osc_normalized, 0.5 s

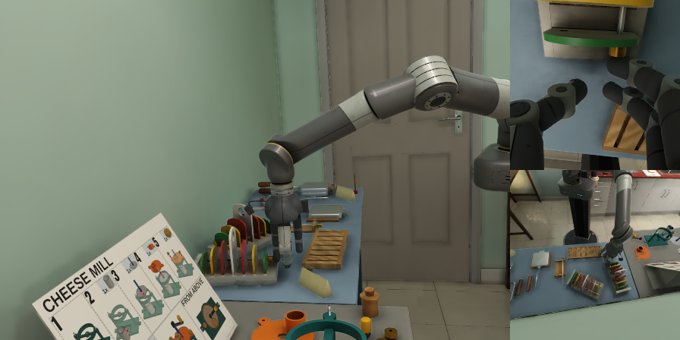R 568 444 895, 0 -1 -100, 47 -88 0, 16, tips 0 -21 176, 30 21 178, 0 19 178, -30 72 178. Base. Camera -89 1503 1395, 56 -80 -20, -83 -56 -8

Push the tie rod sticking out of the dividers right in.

[0.013, 0.002, 0.001, 0.000, 0.000, 0.000, 0.78, 0.000, 0.000, 0.000, 0.000, 0.001, -0.006, 0.000, 0.000, 0.000, 0.000, 0.000, 0.000, 0.000, 0.000, 0.000]
